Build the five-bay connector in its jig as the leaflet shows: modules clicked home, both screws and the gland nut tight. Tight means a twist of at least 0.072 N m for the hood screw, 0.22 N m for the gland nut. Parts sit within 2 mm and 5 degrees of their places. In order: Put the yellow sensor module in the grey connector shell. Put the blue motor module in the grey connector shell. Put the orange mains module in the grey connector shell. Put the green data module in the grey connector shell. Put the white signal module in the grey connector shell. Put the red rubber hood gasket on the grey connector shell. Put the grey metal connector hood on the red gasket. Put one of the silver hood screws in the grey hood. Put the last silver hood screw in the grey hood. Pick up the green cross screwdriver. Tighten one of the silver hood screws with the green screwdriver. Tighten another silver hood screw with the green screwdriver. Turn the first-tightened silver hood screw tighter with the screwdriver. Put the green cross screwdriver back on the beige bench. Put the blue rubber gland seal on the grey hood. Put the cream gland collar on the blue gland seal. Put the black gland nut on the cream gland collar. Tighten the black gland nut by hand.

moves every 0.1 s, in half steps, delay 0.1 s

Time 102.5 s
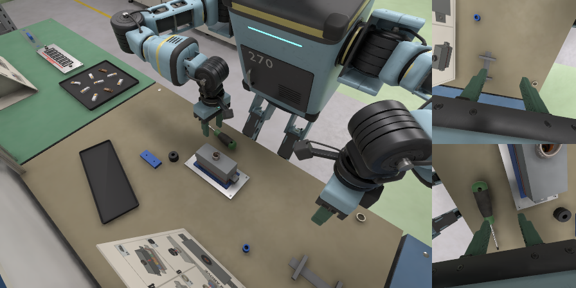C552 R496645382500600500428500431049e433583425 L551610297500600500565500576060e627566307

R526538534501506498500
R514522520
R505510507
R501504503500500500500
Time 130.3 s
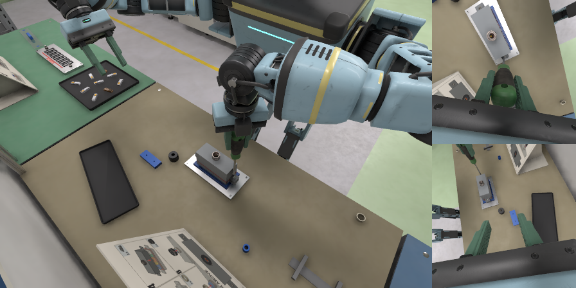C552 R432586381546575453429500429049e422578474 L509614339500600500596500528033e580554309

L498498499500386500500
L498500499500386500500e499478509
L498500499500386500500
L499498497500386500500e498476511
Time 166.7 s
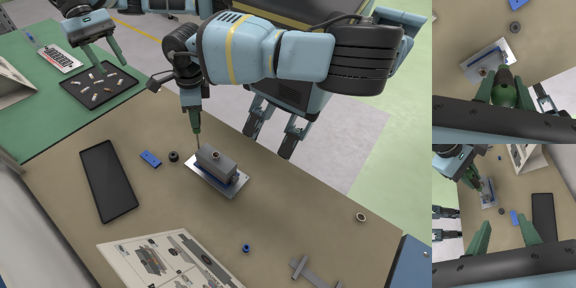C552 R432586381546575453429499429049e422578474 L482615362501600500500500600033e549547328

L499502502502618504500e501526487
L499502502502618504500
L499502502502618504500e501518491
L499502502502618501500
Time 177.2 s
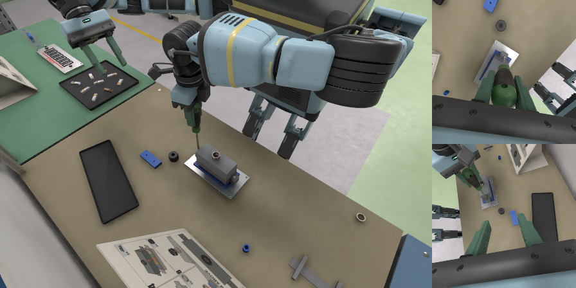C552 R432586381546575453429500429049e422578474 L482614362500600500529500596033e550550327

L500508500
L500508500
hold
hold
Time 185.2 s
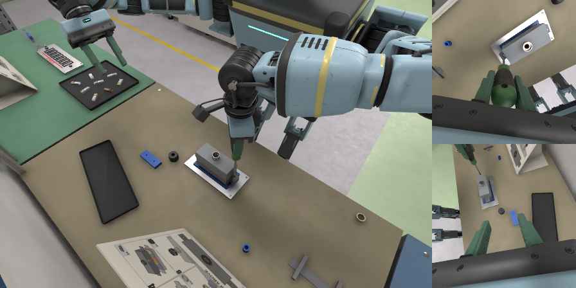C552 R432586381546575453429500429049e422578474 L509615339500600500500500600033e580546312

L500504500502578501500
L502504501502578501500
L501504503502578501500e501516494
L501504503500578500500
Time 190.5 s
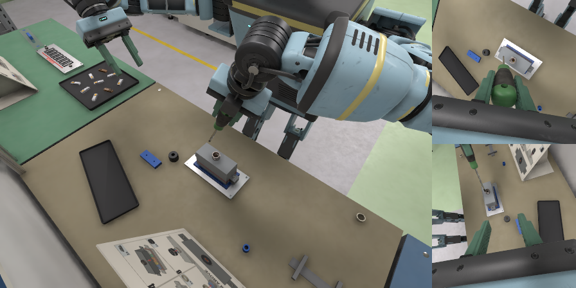C552 R447583375546575453429499430049e422577470 L500595346472591530590536474033e588555307

R601504462 L474502517555418486500e516516493
R601508462 L474498517558424483500e517512494
R598518460 L477500516557430482500
R592530461 L480504514552436482500
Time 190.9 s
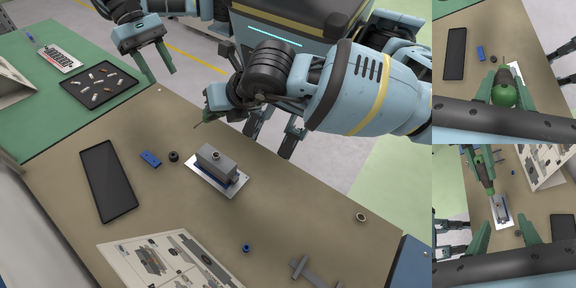C552 R469584367546575453429500429049e422576460 L494596350457579545587523543033e592558305

R577534464 L485502510540454484500
R559538470e507506460 L492502507525474489500
R536532477 L496500502512488495500
R518522485
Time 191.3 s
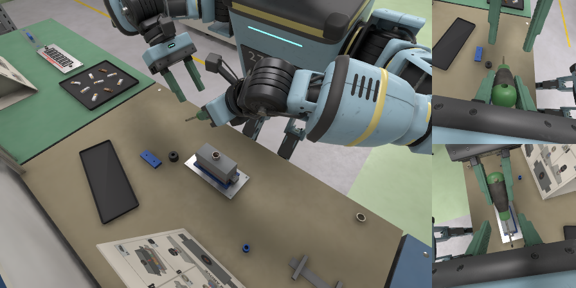C552 R485591360547575453429500429049e423577449 L491596351450571550571500570033e593560305

R506512494 L500500500
R501502498
hold
hold
R503508495498500499500
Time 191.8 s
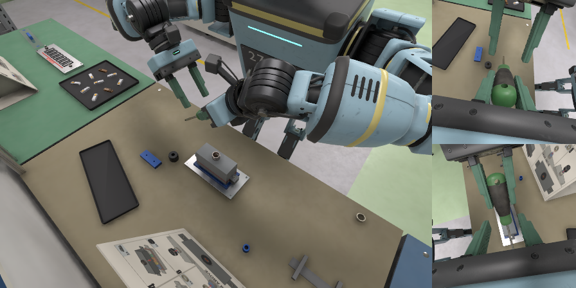C552 R486594359547575453429500429049e424578447 L491596351450570551571500570033e594560305

R509518489
R516528481499502497500
R520532477
R518530481
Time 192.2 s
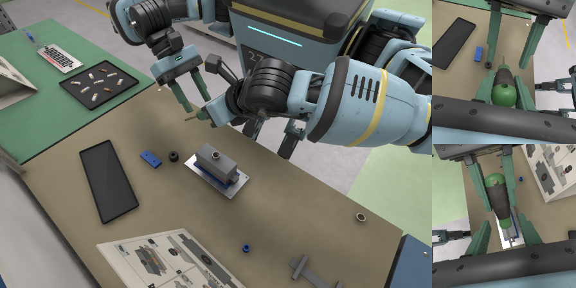C552 R488597356547574452429500430049e424580445 L491596351450570551571500570033e594560305

R514522485
R508514493
hold
hold
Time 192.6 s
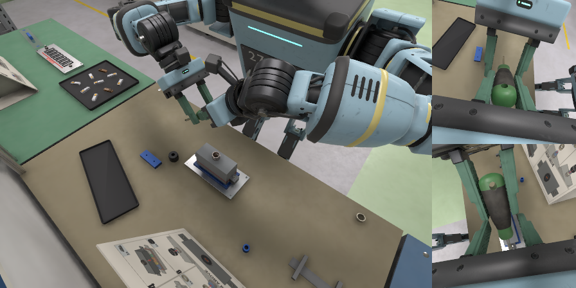C552 R491602353548574452429500430049e425583442 L491596351450570551571500570033e594560305

hold
R500500500500500500460
R500500500500500500460
R500500500500500500460
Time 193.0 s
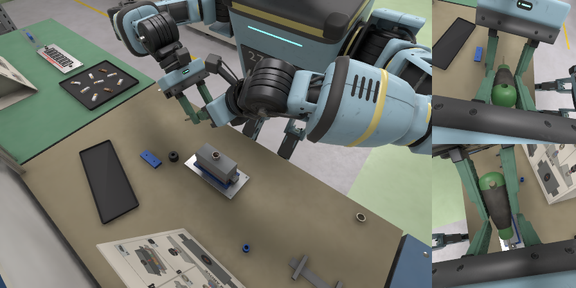C552 R491602353547574452429500430039e425583442 L491596351450570551571500570033e594560305

R500498500500500500469
hold
hold
R500500500
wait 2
L500500500500500500517
hold
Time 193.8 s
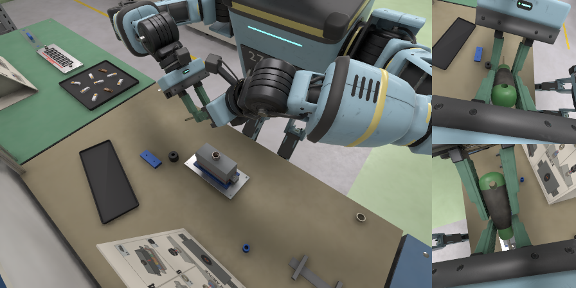C552 R491602353547574452429500430028e425583442 L491596351450570551571500570033e594560305

hold
hold
L504496498
L510488492
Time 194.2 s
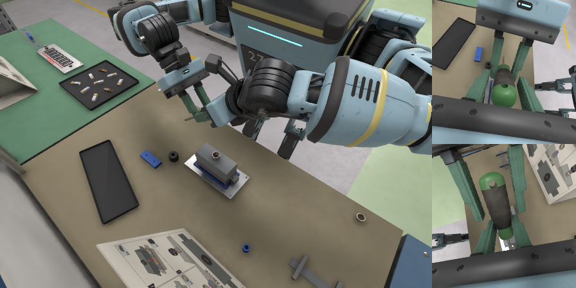C552 R491602353547574452429500430028e425583442 L492596351450570551571500570050e594560305

L518474481
L530458469
R503508506502500504500 L542456455498500496500e543482502
R507522520509500508500 L556466444492500490500e546480504
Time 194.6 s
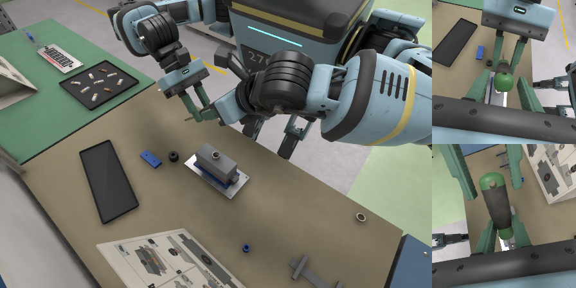C552 R491602353547574452429500430028e425583442 L497589346450570550571500570050e598560304

R512544539517502515500 L568484435484500484500e549484503
R519568559525502521500 L577500427477500480500e548482509
R522588573531504527500 L583518421475500476500e547490507
R523592576534504529500 L584528419473500475500e544492507
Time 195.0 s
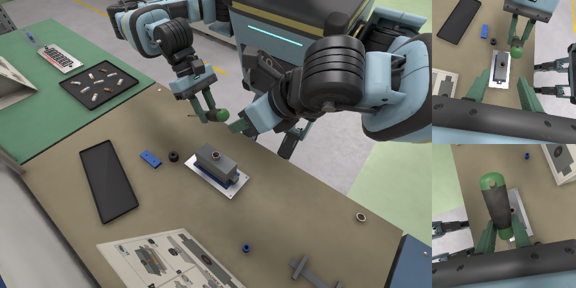C552 R495614364536586463428501431028e425581442 L512587332459582540571500571050e609556306

R522594573536504530500 L584538419474500473500
R520598572535504532500 L583542421474500473500
R518598568533504531500 L582550423472500472500
R516596560531502527500e525522445 L578552425471502474500e532506505
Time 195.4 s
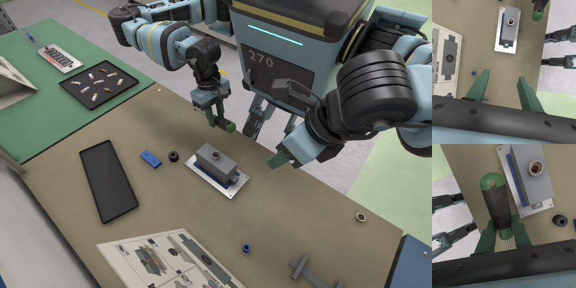C552 R499635380514598486425501434028e428582435 L531595315477594524571500571050e619556307

R512590547523502520500 L574556429473500475500e531504506
R505580526514502513500 L571558435473500475500
R503562511 L557548445478500478500
R500544504502500501500 L538534462486500485500
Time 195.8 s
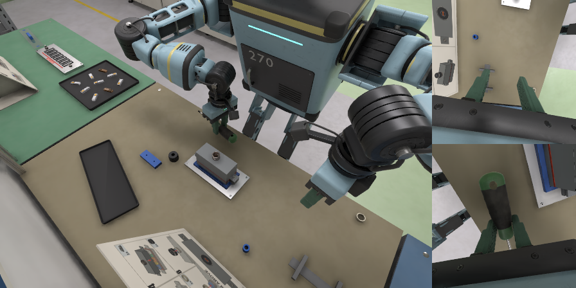C552 R501654388500600500424500435028e433589426 L547607301495600505571500570050e625558308

R500526500 L521518480491500492500
R500514500 L508508493
R500510500
R500512500
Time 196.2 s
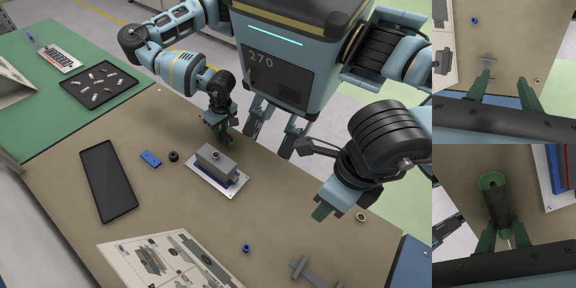C552 R501660389500600500424500435028e434593426 L551610297500600500571500570050e627560309

R500514500
R500512500
hold
R500504500
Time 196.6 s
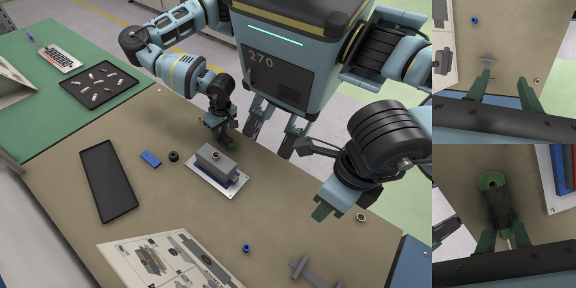C552 R501662389500600500424500435028e434595426 L551610297500600500571500571050e627560309

hold
hold
R500500500500500500500
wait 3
R500500500500500500516
hold
hold
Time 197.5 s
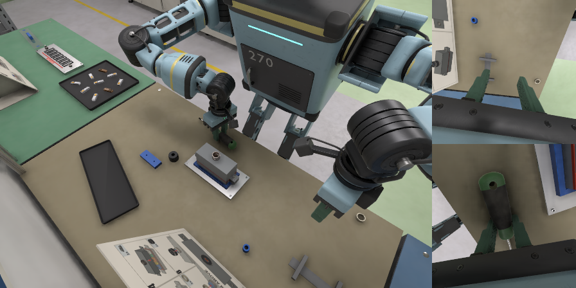C552 R501662389500600500424500435033e434595426 L551610297500600500571500570050e627560309

hold
R500496500 L496504500500504500484
R500484500 L483516497500512500500
R500466500 L466534494500524500500
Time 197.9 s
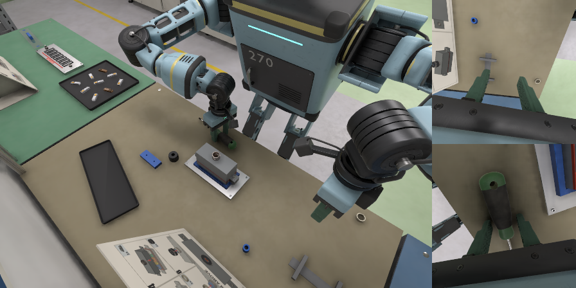C552 R501662389500600500424500435044e434595426 L551610297500600500572500570047e627560308

R498442499 L448556490500540500500
R495424501 L434574489500552500500
R482418503 L428586488500560500500e424526483
R463420508 L426592487500562500500e422530487
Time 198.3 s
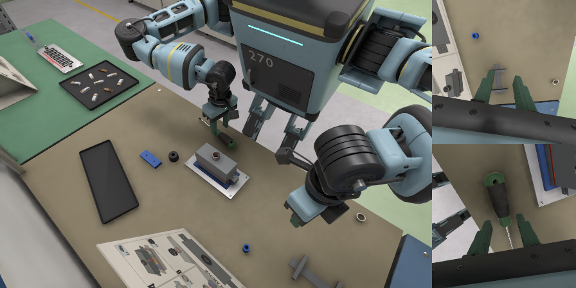C552 R500650389500600499424500435044e433588426 L540622295500600500588500547034e616563305

R436424514 L428594488500562500500e422534491
R415430518 L432594490501562503500e424542495
R403434520 L436590490501558503500e433544500
R399440522 L449578491499550502500e441542502
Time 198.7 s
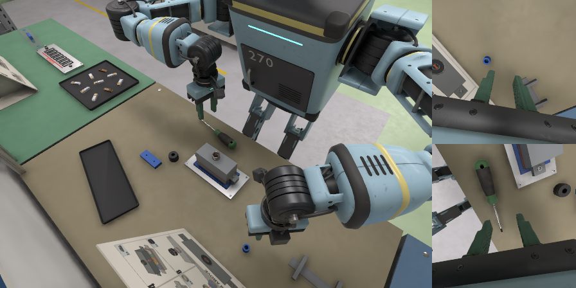C552 R487633391500600499424500435044e427577439 L525642292501600501600499502034e599570303

R396446523502500501500 L465554493499536502500e459530504
R395450525 L479532497499520502500
R393452525
R391456524
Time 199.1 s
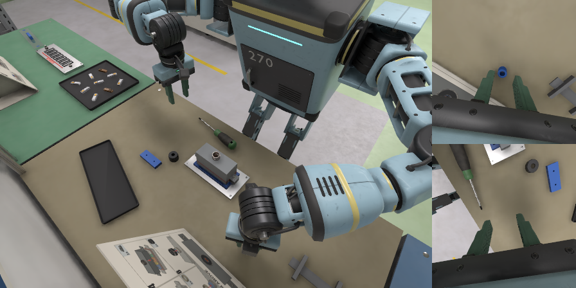C552 R465621395500600500424500435044e422572460 L517654290501600500597500475034e589577303

R389464523e503488562 L500500500
R391472524
R394478524500500500500
R407484520
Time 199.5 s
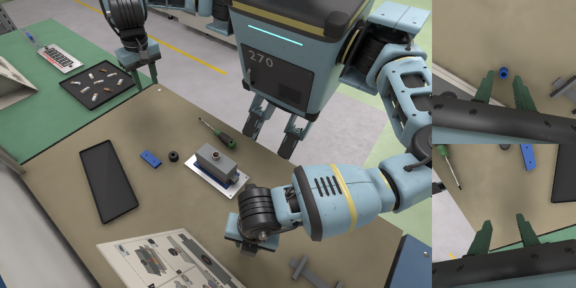C552 R441613400500600500424500435044e422570474 L517655290500600500597500474034e589577303

R434490515
R463494508
R485498503
hold
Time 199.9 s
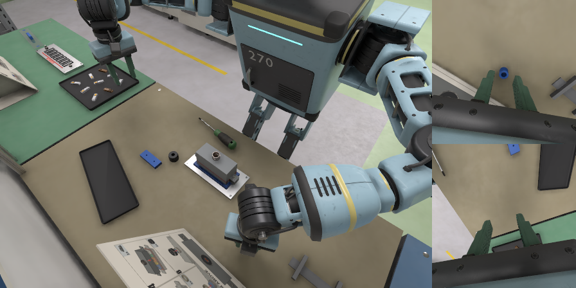C552 R425610403500600500424500434044e423571479 L517655290500600500597500474034e589578303

hold
hold
hold
L500512500500502500500
L498524499
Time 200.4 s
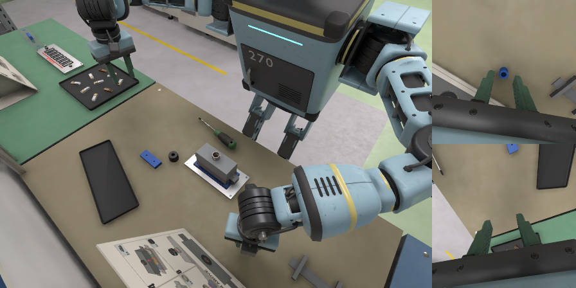C552 R425610403500600500424500435044e423571479 L517655290500600500597500474034e589577303

L498528499
L500524500
L500514500
L500504500500500500479
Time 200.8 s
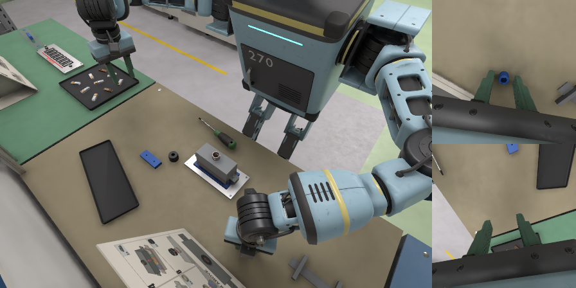C552 R425610403500600500424500435044e423571479 L517661290500600500596500473034e588580304

hold
L500500500
hold
L500498500
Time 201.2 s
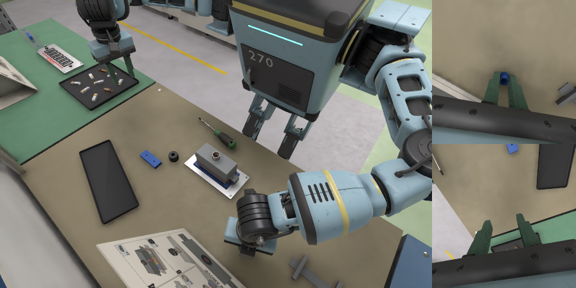C552 R425610403500600500424500435044e423571479 L517661290500600500596500473015e588581304

L500486500
L500470500
L499446502
L497428510500502500500e507460500
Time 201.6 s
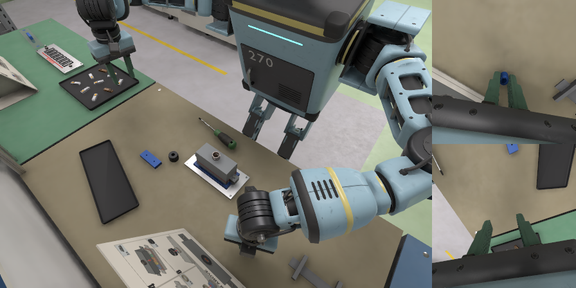C552 R425610403500600500424500435044e423571479 L516656290500600500596500473015e589579303

L490426533500508500500e502456501
L482434559500514500500
L475446583500518500500
L469452597500522500500
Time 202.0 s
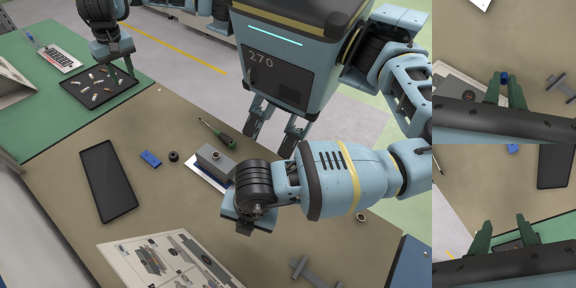C552 R425610403500600500424500435044e423571479 L513641299500600500594500466015e589571304

L467466608501522498500e458474513
L465472612500522500500e449474516
L464480613500524500500e442480520
L465488616501524498500
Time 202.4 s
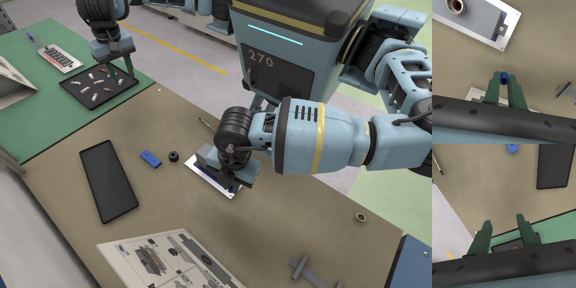C552 R425610403500600500424500435044e423571479 L505633323500600499587500451015e581565306

L465494612500522500500
L467502604500520500500
L476506576502516501500
L484504546502510501500
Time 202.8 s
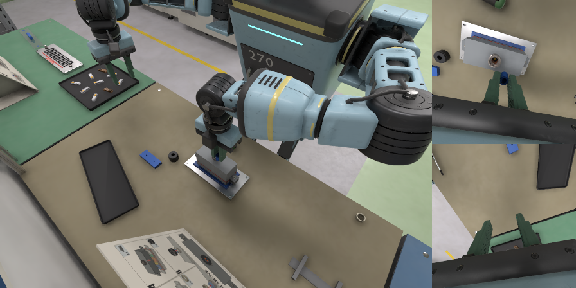C552 R425610403500600500424500435044e423571479 L498633346500600499578499437015e567564311

L493502519
hold
L500500500
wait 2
L500506500e500498500
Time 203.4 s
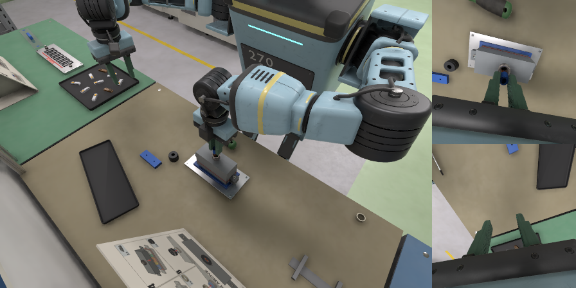C552 R425610403500600500424500435044e423571479 L496633350500600500576500435015e563565313

L502512501e496498502
L501518503
L499520502
L500520500
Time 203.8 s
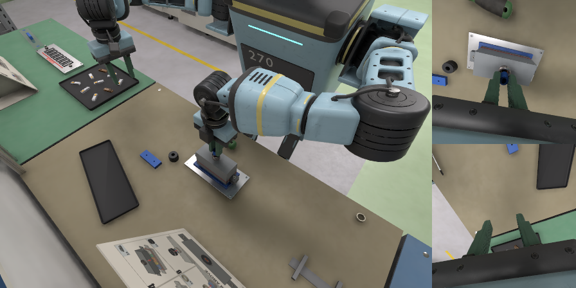C552 R425610403500600500424500435044e423571479 L496636351500600500576500435015e562565313

L499512497
L498506499
L500502500500500500512
L500502500
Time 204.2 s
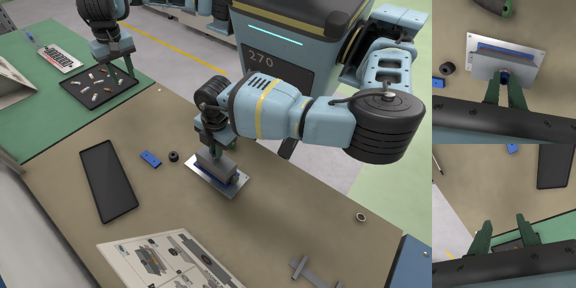C552 R425610403500600500424500435044e423571479 L496638351500600500576500435017e562567313

hold
hold
hold
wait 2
L500486500
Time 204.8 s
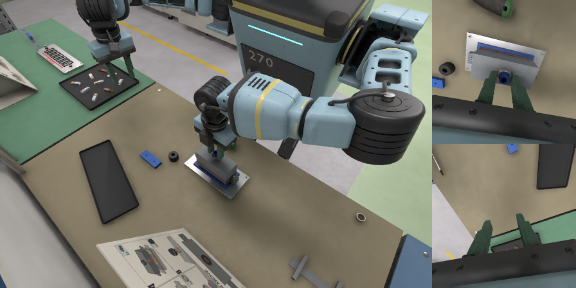C552 R425610403500600500424500435044e423571479 L496639351500600500576500435027e562567313

L500472500
L504452498
L516442493500500500514
L540452484500498500500e544468484
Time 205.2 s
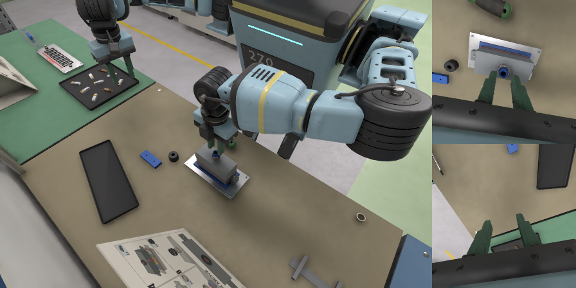C552 R425610403500600500424500435044e423571479 L497631350500600500576500435027e563564313

L566470474500496500500e565476476
L588488464500494500500e588488468
L603500458501492498500
L607508456501492498500
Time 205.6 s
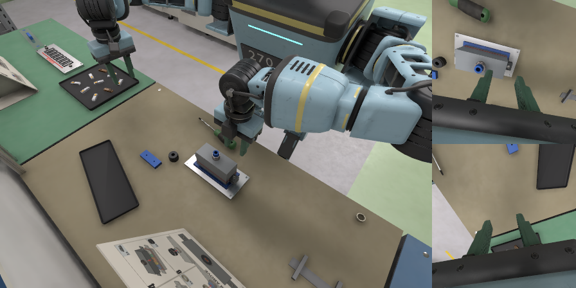C552 R425610403500600500424500435044e423571479 L513625344499600500578500438041e577559308

L606510458498492499500
L605516459498492499500e615514489
L603520458501492498500e619516498
L606524458501492498500e623526507
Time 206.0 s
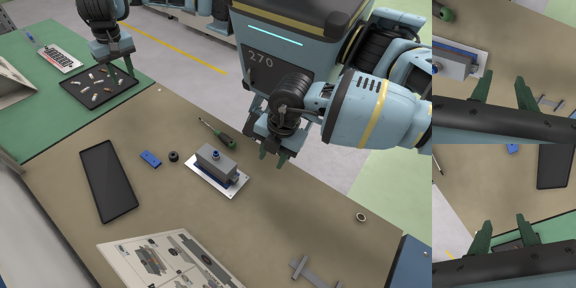C552 R425610403500600500424500435044e423571479 L536628336499600500582500443041e602562304

L606526458500494500500e628528519
L605526459501494498500
L603524458498492499500
L602532460499492497500
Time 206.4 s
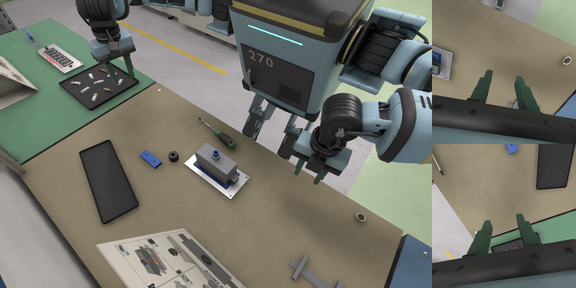C552 R425610403500600499424499435044e423571479 L559633327500600500585501447041e630568308

L599534461499492497500
L598538460500492500500
L598542460500492500500
L596544463500492500500
